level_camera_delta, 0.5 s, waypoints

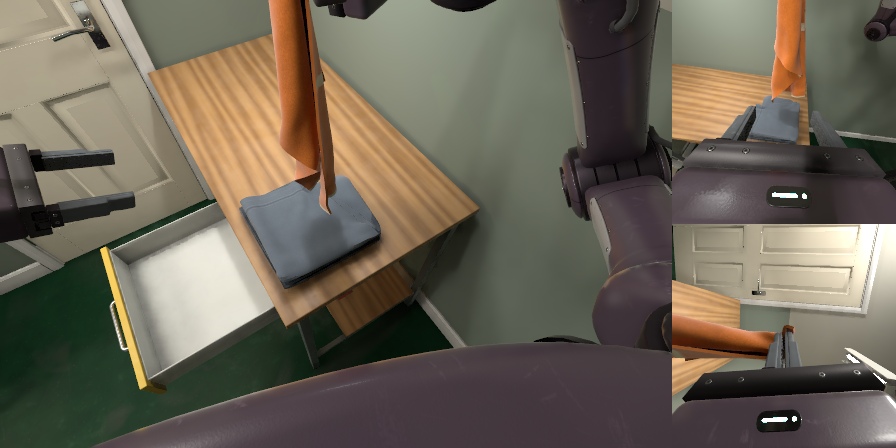R -59 124 424, -75 17 64, -22 -98 1, 3. L -288 329 280, 74 41 54, 59 0 -81, 80. Base. Head -14 57. Camera 1574, 0 84 54, 100 0 0

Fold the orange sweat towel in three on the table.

R505502485515476485499 L500500500 B500500500 E500500
